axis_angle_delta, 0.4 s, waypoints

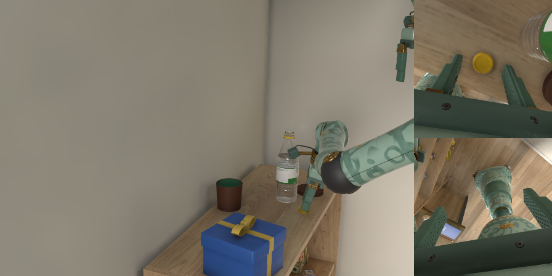R 409 47 1445, 0 0 -100, 0 -100 0, 110. L 520 294 1081, 15 23 -96, 84 -55 0, 58. Camera -639 1014 1663, 90 -33 -28, -34 -94 0

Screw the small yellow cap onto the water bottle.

right position: 0.0 0.0 0.0
left position: 0.2 0.3 -1.6; rotation: -0.30 -0.95 -0.11 0.2
